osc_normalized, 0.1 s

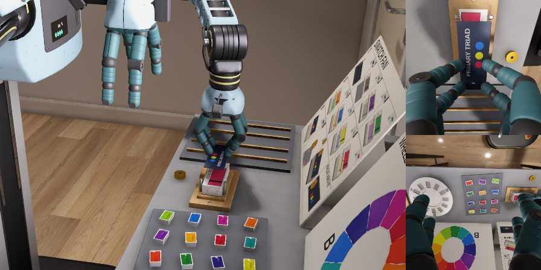R 365 -349 320, 0 0 -100, 0 100 0, 112, tips 19 -66 131, 19 66 131, -19 66 131, -19 -66 131. L 468 -79 86, -2 1 -100, -100 3 2, 21, tips 19 19 131, 19 -18 131, -19 -18 131, -19 19 131. Base. Camera 579 -1092 611, -13 89 -44, 99 16 3

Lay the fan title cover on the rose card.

[0.000, 0.000, 0.000, 0.000, 0.000, 0.000, -1.00, 0.000, 0.000, 0.000, 0.000, 0.000, 0.000, 0.000, 0.000, 0.000, 0.000, 0.000, 0.000, 0.004, -0.008, -0.018, 0.000, 0.000, 0.000, 0.89, 0.000, 0.000, 0.000, 0.000, 0.000, 0.000, 0.000, 0.000, 0.000, 0.000, 0.000, 0.000, 0.000, 0.000, 0.000]
